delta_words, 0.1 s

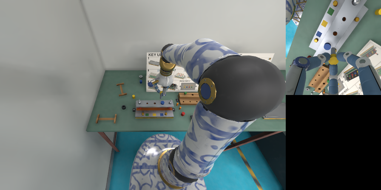R 113 498 410, 1 100 0, -3 0 100, 15, tips 0 -16 147, 14 8 147, -13 8 146. Base. Camera 687, 0 79 61, 100 0 0

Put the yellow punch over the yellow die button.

R left 31 down 13 near 11 tipaway 0 close 15t500511495i486490492m513493493 B500500500
